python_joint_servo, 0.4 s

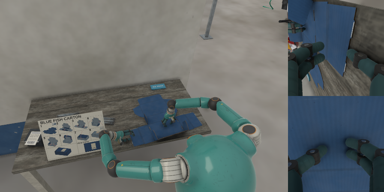R joints 86 28 -81 71 82 -75 -28, 521 -38 18, 1 0 -100, 1 100 0, 32, tips 0 -24 144, 12 24 145, -12 26 146. L joints 43 57 -33 61 122 -77 -97, 501 297 35, 5 -81 -58, -2 58 -81, 38, tips 0 27 145, 12 -28 146, -12 -27 146. Torso joints 471. Base. Camera -284 518 1236, 67 -28 -69, -37 -93 2
right.servo_j([1.503, 0.496, -1.422, 1.236, 1.434, -1.310, -0.495])
right.gripper.move(0.032)
right.move_thumb(0.000, -0.024, 0.144)
right.move_index(0.012, 0.024, 0.145)
right.move_middle(-0.012, 0.026, 0.146)
left.servo_j([0.748, 0.994, -0.577, 1.069, 2.131, -1.345, -1.691])
left.gripper.move(0.038)
left.move_thumb(0.000, 0.027, 0.145)
left.move_index(0.012, -0.028, 0.146)
left.move_middle(-0.012, -0.027, 0.146)
torso.move(0.471)
base.move(0.000, 0.000, 0.000)

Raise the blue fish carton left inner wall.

right.servo_j([1.495, 0.491, -1.430, 1.225, 1.430, -1.307, -0.500])
right.gripper.move(0.038)
right.move_thumb(0.000, -0.028, 0.145)
right.move_index(0.012, 0.027, 0.146)
right.move_middle(-0.012, 0.027, 0.147)
left.servo_j([0.742, 0.986, -0.579, 1.125, 2.112, -1.307, -1.649])
left.gripper.move(0.041)
left.move_thumb(0.000, 0.030, 0.146)
left.move_middle(-0.012, -0.028, 0.146)
